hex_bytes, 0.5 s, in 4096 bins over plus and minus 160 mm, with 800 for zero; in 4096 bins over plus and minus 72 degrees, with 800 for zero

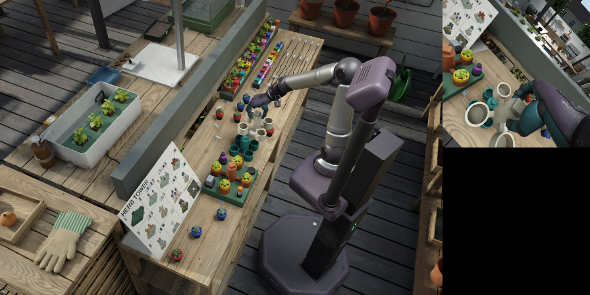R 205 1220 1270, 1 100 0, -98 0 17, 40, tips 15 17 124, 24 72 125, 6 71 125, -10 43 56, -22 42 51. Base. Camera 1461, 2 75 66, 100 -3 0

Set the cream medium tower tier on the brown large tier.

D969C47097F98037D4BBC800800800800800800800800800800800800800800800800800800
